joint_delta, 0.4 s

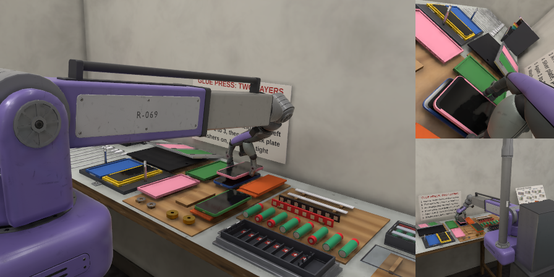R joints -2 83 232 38 -81 -93, 750 143 847, 3 1 -100, 0 100 1, 66, tips 15 6 122, 24 88 123, 6 88 123, -8 28 66, -17 31 57. Torso joints 633. Base. Camera -128 -519 1237, 71 65 -27, 68 -73 2

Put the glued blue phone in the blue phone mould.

R497500451497507499486t502529496i499485500m500486498r500500497l500500500 B500500500
